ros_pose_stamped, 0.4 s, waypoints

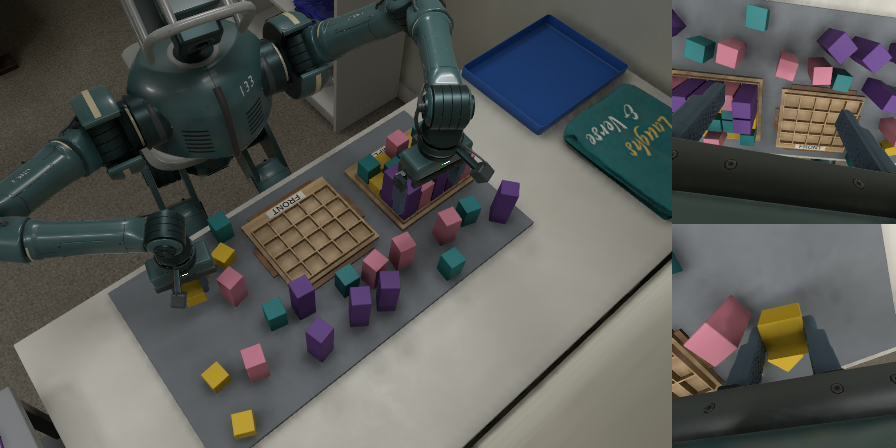R 368 -211 100, 0 -1 -100, -14 -99 1, 37. L 512 211 285, 0 0 -100, -1 -100 0, 110. Base. Camera 900 -227 1075, -45 29 -85, 53 85 1
right_pose: {position: {x: 0.3677, y: -0.2105, z: 0.0996}, orientation: {x: 0.998, y: -0.068, z: 0.002, w: 0.003}}
right_gripper: {position: 0.0370}
left_pose: {position: {x: 0.5122, y: 0.2105, z: 0.2853}, orientation: {x: -1.000, y: 0.004, z: 0.000, w: 0.000}}
left_gripper: {position: 0.1100}
base: {forward: 0.0000, left: 0.0000, turn_left: 0.000}

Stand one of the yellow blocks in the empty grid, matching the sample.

right_pose: {position: {x: 0.3471, y: -0.1516, z: 0.1577}, orientation: {x: 1.000, y: -0.027, z: 0.003, w: 0.002}}
right_gripper: {position: 0.0000}
left_pose: {position: {x: 0.5067, y: 0.2076, z: 0.2311}, orientation: {x: -1.000, y: 0.015, z: 0.000, w: 0.001}}
left_gripper: {position: 0.0607}
base: {forward: -0.0002, left: 0.0000, turn_left: 0.000}
